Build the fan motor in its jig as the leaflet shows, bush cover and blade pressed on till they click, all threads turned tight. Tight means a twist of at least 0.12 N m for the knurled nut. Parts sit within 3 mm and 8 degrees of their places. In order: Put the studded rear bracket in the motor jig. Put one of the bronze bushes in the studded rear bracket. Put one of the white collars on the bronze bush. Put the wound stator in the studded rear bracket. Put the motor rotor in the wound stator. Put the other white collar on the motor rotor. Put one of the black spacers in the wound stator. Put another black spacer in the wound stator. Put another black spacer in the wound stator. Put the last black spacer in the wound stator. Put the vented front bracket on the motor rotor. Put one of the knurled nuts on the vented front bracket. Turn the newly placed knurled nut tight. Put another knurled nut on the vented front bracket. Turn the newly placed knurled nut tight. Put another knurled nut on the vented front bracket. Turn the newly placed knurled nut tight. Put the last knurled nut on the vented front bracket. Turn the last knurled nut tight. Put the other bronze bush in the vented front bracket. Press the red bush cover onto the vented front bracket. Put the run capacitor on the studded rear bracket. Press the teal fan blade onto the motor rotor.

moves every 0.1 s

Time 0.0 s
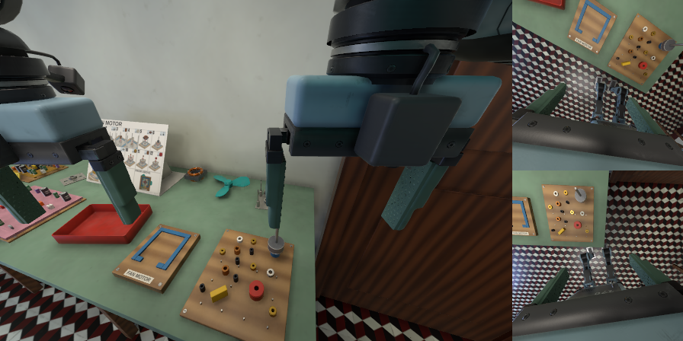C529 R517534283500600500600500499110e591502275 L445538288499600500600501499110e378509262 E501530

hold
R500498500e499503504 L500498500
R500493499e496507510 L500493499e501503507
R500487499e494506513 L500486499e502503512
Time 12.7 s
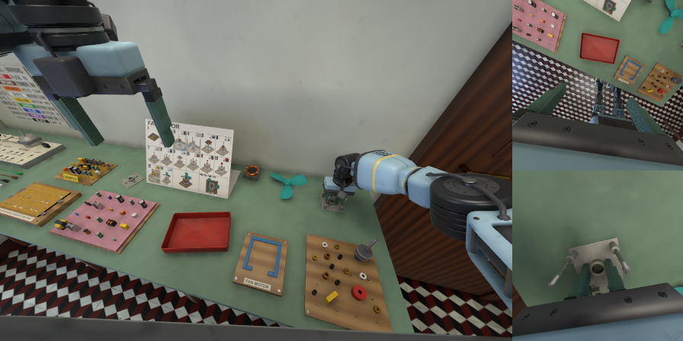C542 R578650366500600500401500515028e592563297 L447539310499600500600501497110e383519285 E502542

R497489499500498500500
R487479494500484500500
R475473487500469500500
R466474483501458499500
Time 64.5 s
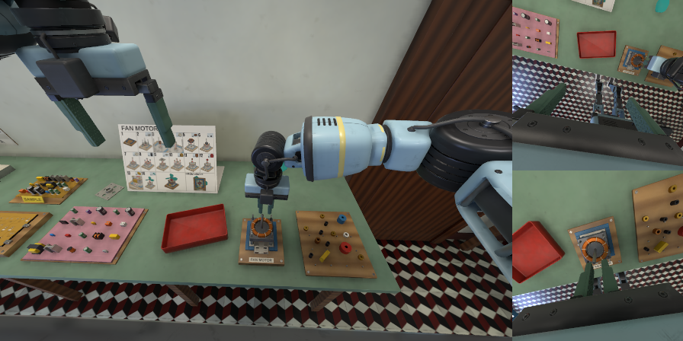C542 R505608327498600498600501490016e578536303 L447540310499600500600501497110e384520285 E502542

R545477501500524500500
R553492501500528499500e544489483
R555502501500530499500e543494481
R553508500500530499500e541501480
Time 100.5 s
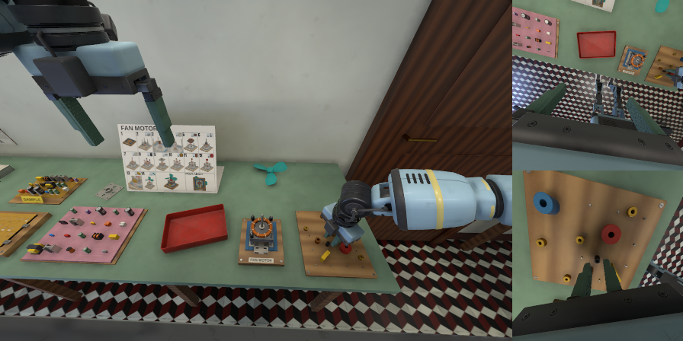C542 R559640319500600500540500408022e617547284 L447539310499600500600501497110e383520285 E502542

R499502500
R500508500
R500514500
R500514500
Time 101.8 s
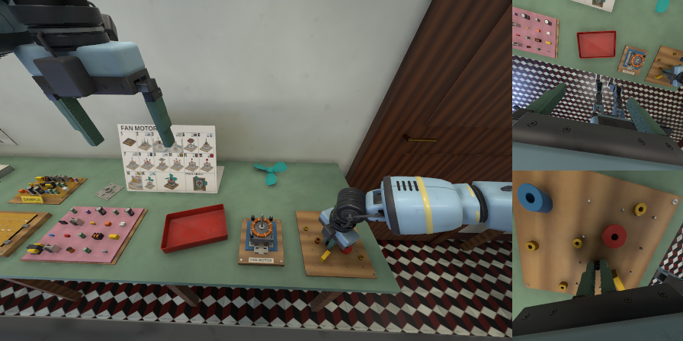C542 R559647319500600500540500408011e615551285 L447539310499600500600501497110e383520285 E502542

hold
R500500500500500499497
hold
hold
R500496500
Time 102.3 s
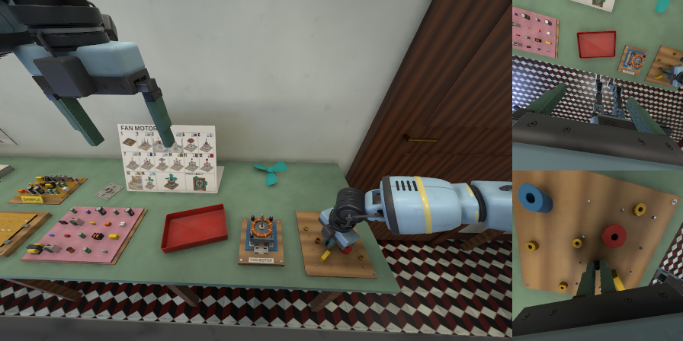C542 R559647319501600500540500408010e615551285 L447539310499600500600501497110e383520285 E502542

R499489500
R493473500501498501500
R484459500500495501500
R472456500500491500500e489476508
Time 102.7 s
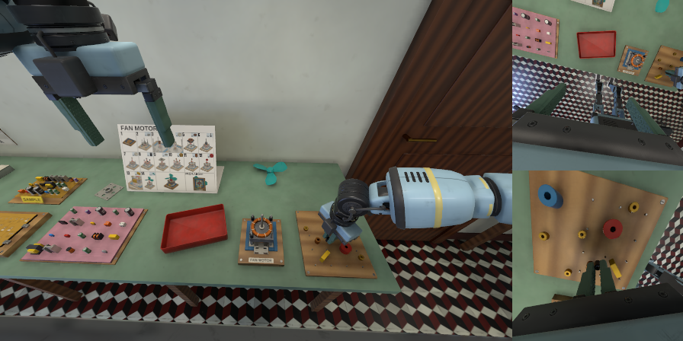C542 R555635319500600500543500410010e615546285 L447539310499600500600501497110e383519285 E502542

R462461500500487499500e478477516
R454466500500484500500e470481520
R450472499499483500500
R447478499499482500500
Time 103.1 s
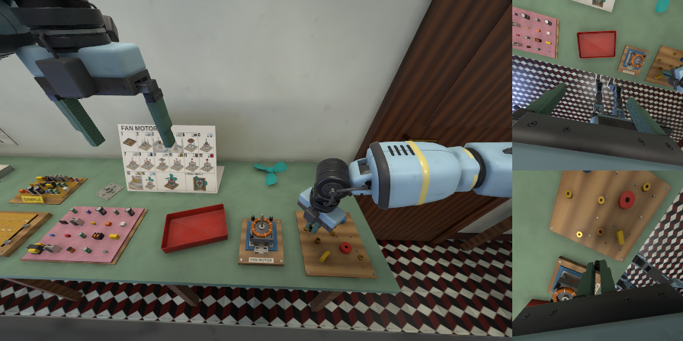C542 R536620319500600500563500422010e604537293 L447540310499600500600501497110e383520285 E502542

R446484499500481500500
R447493499500481500500
R452502500500483500500
R467509500500489501500e470506510
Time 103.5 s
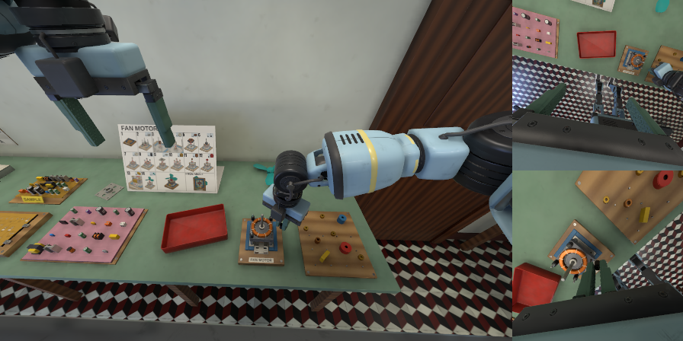C542 R514617318501600500582499443010e585537301 L447540310499600500600501497110e384520285 E502542

R483513500500494501500e483506505
R495510500
R500505500
hold
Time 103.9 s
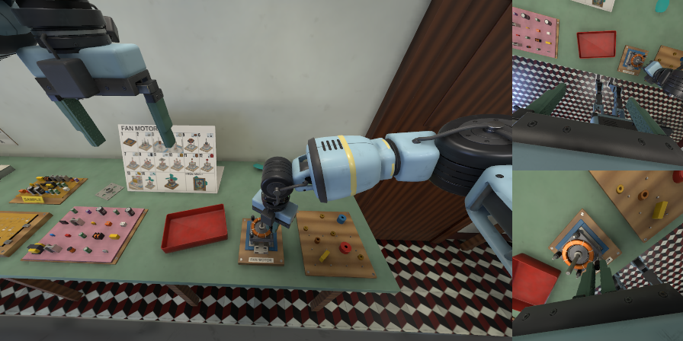C542 R509621319500600500585500447010e580539303 L447540310499600500600501497110e383520285 E502542

hold
hold
R500503499
R500505499
R500505499
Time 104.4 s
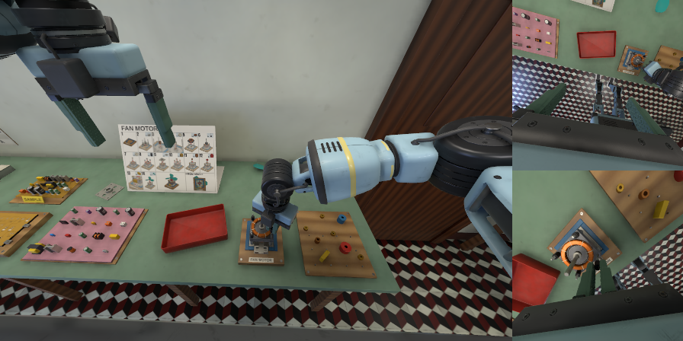C542 R509622318500600500585500447010e580540303 L447540310499600500600501497110e383520285 E502542

R500504500
R500505500
R500506500
R500504500
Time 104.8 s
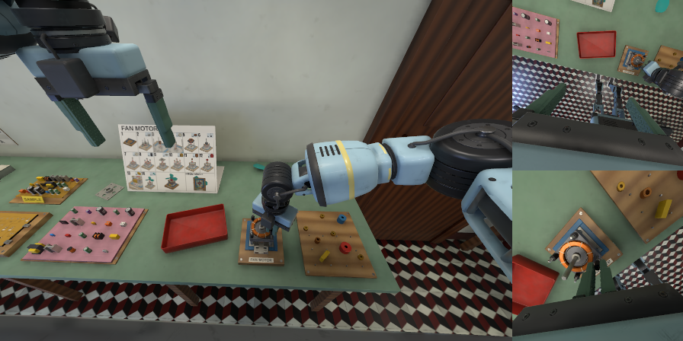C542 R509624318500600500585500447010e580541303 L447540310499600500600501497110e383520285 E502542

hold
hold
R500512500
R500522500
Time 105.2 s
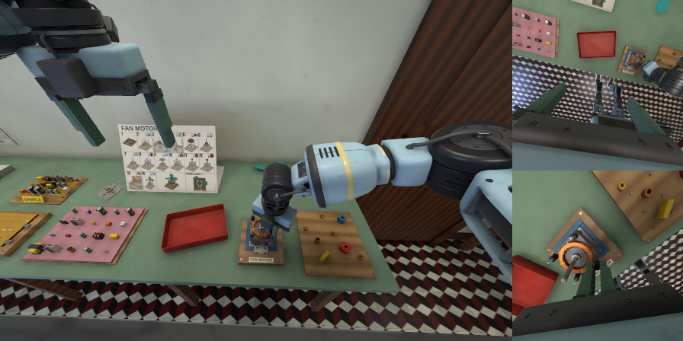C542 R509627318500600500585500447010e579543303 L447540310499600500600501497110e383520285 E502542

R500518500
R500508500
R500502500
hold
